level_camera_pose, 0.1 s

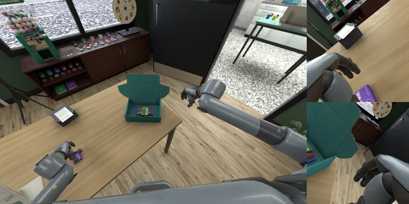R 196 515 430, -1 100 2, -28 -2 96, 45, tips 17 16 124, 26 78 125, 6 78 125, -15 78 121. L -442 670 183, -1 100 3, 66 3 -75, 82, tips 17 3 124, 28 -94 125, 6 -96 125, -17 -95 121. Base. Head -6 50. Camera 737, 0 77 64, 100 0 0
R549629357499600502472498596045t500500500i500500500m500500500r500500500 L389667296499600503566503425082t500500500i500500500m500500500r500500500 B500500500 E500500

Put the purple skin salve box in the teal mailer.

Ri501500500 L389673296499600503566503425072t500495500i499506500m500505500r501506500
